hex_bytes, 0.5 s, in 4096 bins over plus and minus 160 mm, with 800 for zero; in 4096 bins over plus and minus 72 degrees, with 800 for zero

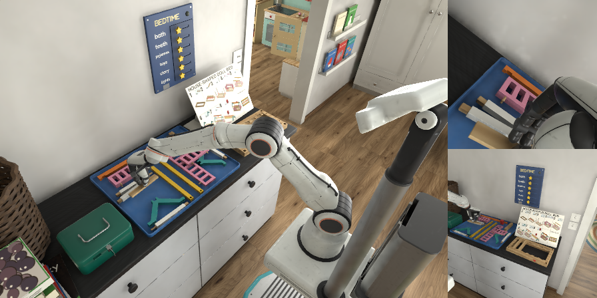R -337 1008 908, 0 100 1, -74 -1 67, 3, tips 21 54 177, 33 76 177, 10 81 179, -14 60 80, -31 60 72. Base. Camera 1086, 1 67 75, 100 -2 0

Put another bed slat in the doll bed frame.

36585F78886F7EC9A5FFF800800800800800800800800800800800800800800800800800800
